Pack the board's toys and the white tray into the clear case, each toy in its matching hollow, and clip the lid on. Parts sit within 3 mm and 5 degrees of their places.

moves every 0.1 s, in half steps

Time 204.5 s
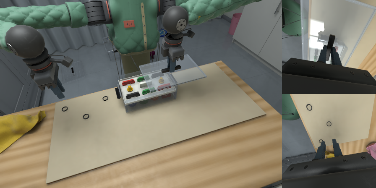C548 R416603348500600500528500404024e315557423 L526612387500600500527500404015e636542440

L395500473e411492416
L406500477e417496428
L422500481e429498443
L443498488
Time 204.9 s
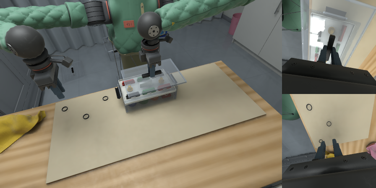C548 R416603348500600500528500404024e315557423 L501613380500600500527500404015e618539425

L462498493500498500500
L484504498
L497508501
L504506501
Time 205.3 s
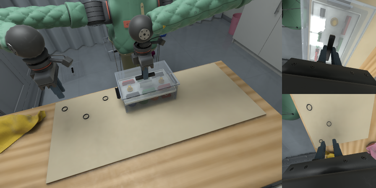C548 R416603348500600500528500404024e315557423 L496614379500600500528500404015e613540422

L502504501
hold
L501500503
hold
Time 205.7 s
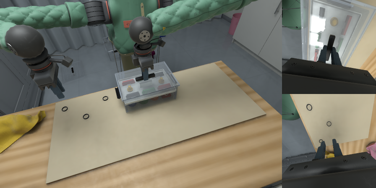C548 R416603348500600500528500404024e315557423 L496616379500600500528500404015e613540421

hold
hold
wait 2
L501498503
L501500504
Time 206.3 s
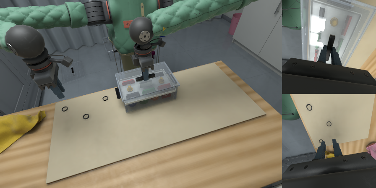C548 R416603348500600500528500404024e315557423 L496616379500600500528500404015e613540421

L501502504
L501502503
L501502503
L501504503
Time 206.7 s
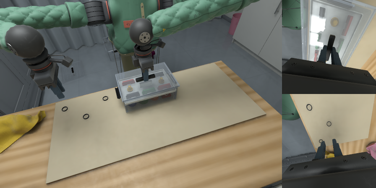C548 R416603348500600500528500404024e315557423 L496617379500600500528500404015e613541421

L501508503
L501508503
L501508503
L501506503
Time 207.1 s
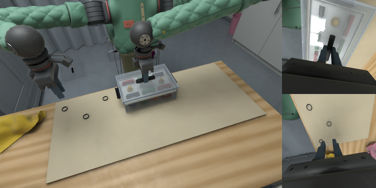C548 R416603348500600500528500404024e315557423 L496619379500600500528500404015e614542421

hold
L501496503500500500500
hold
hold
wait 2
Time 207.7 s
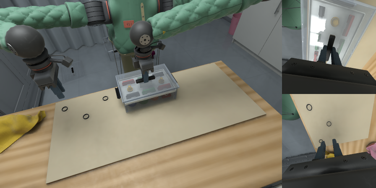C548 R416603348500600500528500404024e315557423 L496619379500600500528500404015e614542421

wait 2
L501500503501500498500
L501502503501500492500
hold
L501504503502500494500
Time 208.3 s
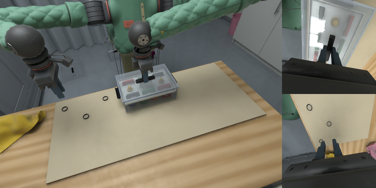C548 R416603348500600500528500404024e315557423 L496619379502600500528499404016e612542420

hold
L501498503500500500500
L501498503499500502500
hold
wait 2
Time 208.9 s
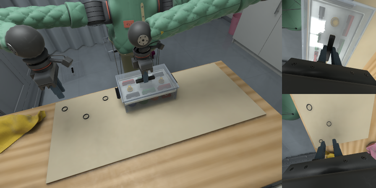C548 R416603348500600500528500404024e315557423 L496619379502600500528500404015e612542420

hold
hold
L502500501500500500500
L504502501501498496500
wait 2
L503502503501500496500
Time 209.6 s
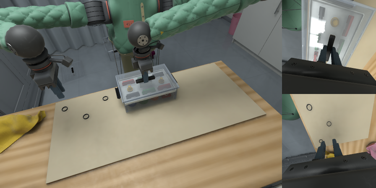C548 R416603348500600500528500404024e315557423 L496619379503600501528500404015e612542420

L501502503503498492500
L501502503504498489500
L501502503503498491500
hold
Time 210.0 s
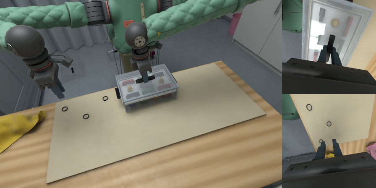C548 R416603348500600500528500404024e315557423 L496619379508600503529500404016e609540418

hold
L501496503500500500500
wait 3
L501498503500500500515
hold
hold
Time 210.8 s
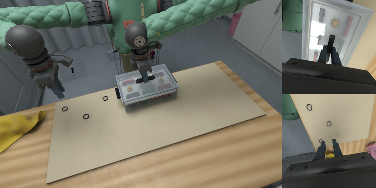C548 R416603348500600500528500404024e315557423 L496619379508600503528500404015e609540418

hold
hold
L503490503497500508500
L506480502494498517500
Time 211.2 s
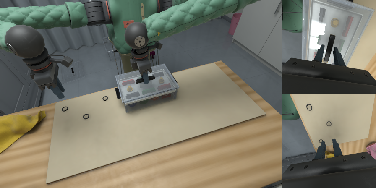C548 R416603348500600500528500404024e315557423 L496619379507600503528501404030e610541419

L508472503491498525500
R503496503500500500476 L505468504491500526470
R518508510501500496500 L532474511494502523500e566526540
R537526522504500489500 L572484523495502520500e593532567
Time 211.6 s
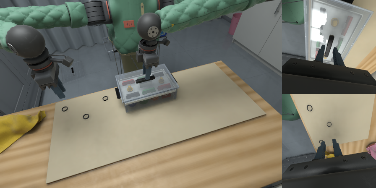C548 R418603349501600500528500404024e315557423 L499613380488599497528500404016e623545427

R562540535504500482500 L600492529494500517500e606544584
R578550542506500477500 L604496530494500517500e603550592
R584554544507500473500 L601496532496500518500e594552595
R582556544507500473500 L598500530497500516500e586550598
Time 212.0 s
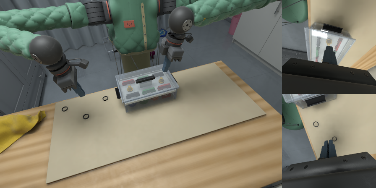C548 R433614357517598505528500404000e316561421 L521612386475597493528500404000e647554448

R584558544507500473500 L588518527495502515500e577556595
R585560543507500473500 L577546523495502515500e562564583
R576558537507500475500 L542570513497500516500e538564549
R564554529505500479500 L503584503497500516500e516558514
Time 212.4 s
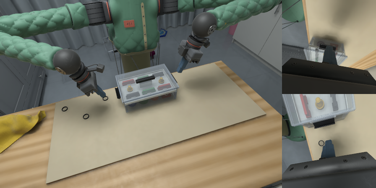C548 R449626365533594509528500404000e318567416 L536619390465593490528500404000e661566466

R548544521505500487500 L482576496497500509500
R530532513 L480554495499500504500
R519520507 L482532498
R513512507 L485520499
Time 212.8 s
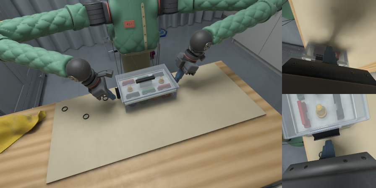C548 R458635368540591512528500404000e321570412 L532635390459591489527500404000e660573464

R509504505 L492510499
R505502504 L494506500
R503502503 L496502501499500502500
R503502503 L497500501
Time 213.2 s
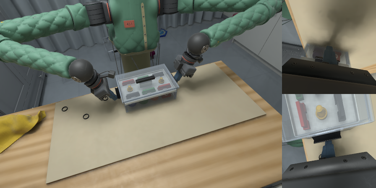C548 R460637369540591512528500404000e322571411 L531637389459590488527500404000e660574462

R504502501 L499500502
L497500501
R501498503
hold
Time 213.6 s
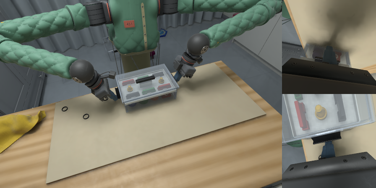C548 R460637369540591512528500404000e322571411 L530637389459590488527500404000e659574462

L501498503
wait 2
L496496501
L492492499
L494484500
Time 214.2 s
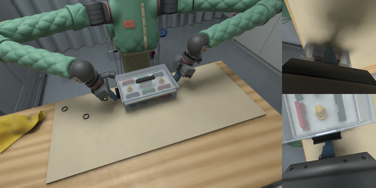C548 R460637369540591512528500404000e322571411 L530637389459590488527500404000e659574461

L501476503
R503494503 L505472504
R509492505 L505472504
R507486505 L505470504e496488499
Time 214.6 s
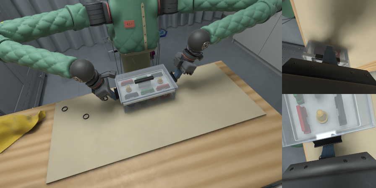C548 R461637369540591512528500404000e323570411 L530633389459590488527500404000e659573462

R499478502 L508470503e497484501
R497472501 L506470502501500496500
R496472501 L507468505501500490500
R496470501 L505470504504500482500
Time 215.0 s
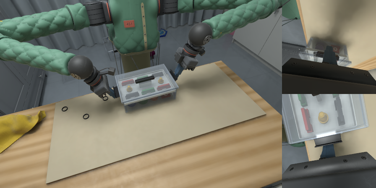C548 R460633369540591512528500404000e322569412 L531627389461591489527500404000e659568463

R496468501 L503478503507500475500
R500466500497500508500e515478488 L502482501508500471500
R504464501493500519500e532458475 L499486502508500471500
R508468503490500528500 L499490502508500471500
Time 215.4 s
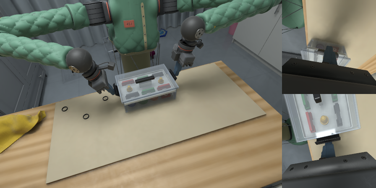C548 R460627369536593510528500404000e324564410 L532623389479598494527500404000e652559454

R505476504490500535500 L497492501507500473500
R505482504489500536500 L494494500505500480500
R507486505489500536500 L490498499
R513488507493500525500 L488500498501500498500
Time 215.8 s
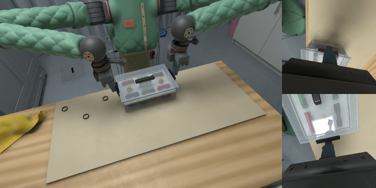C548 R461622369509600502528500404000e336553403 L531622389495600498527500404000e645553447

R519494507 L486500497
R519496507499500502500e525490483 L484500498
R514496507 Le491502488
hold
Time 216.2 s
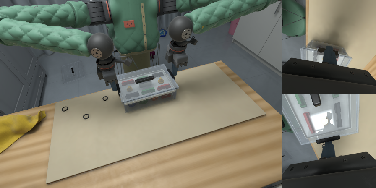C548 R461622369502600500527500404000e340549401 L530622389498600499528500404000e644552445

hold
R487488500 L515488505
R461474490502498494540 L541476515498500506540
R440450485501500496540 L564452523498500506540e548502568
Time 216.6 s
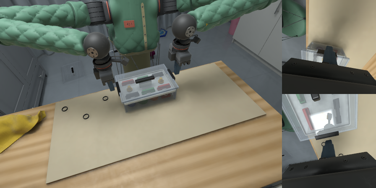C548 R457620368503600501528500404000e336551404 L535620390497600499528500404000e647552450

R433430485499500497540 L569430522499500504540
R429416484499500497540e456494546 L572416523499500502540
R432418482501500498540e464492540 L567418521500500500540
R447432483502500501540e478494526 L556432516500500500540
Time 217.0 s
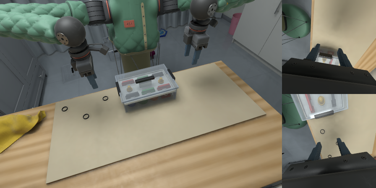C548 R443603364505600501528499404062e325550415 L549604395495600498527500404069e656550466

R460448488501500503540e488496515 L543448511501500498540
R479472495499500502528 L523474506503500499522
R492488499 L508490503
R499498502500500500500 L501498503500500500500
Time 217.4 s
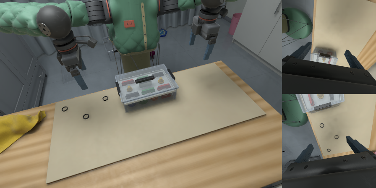C548 R437597362504600501528500404110e322549418 L555597396495600499527500404110e659549471

hold
hold
hold
hold
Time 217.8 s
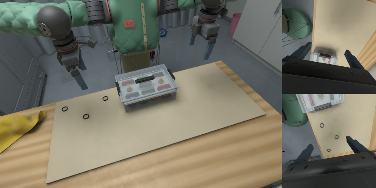C548 R437597362504600501528500404110e322549418 L555597396495600499527500404110e659549472

hold
hold
hold
hold
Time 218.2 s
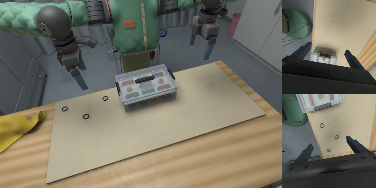C548 R437597362504600501528500404110e322549418 L555597396495600499527500404110e659549472

hold
hold
hold
hold
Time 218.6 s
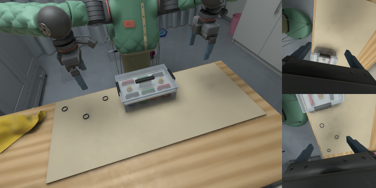C548 R437597362504600501528500404110e322549418 L555597396495600499527500404110e659549472

done
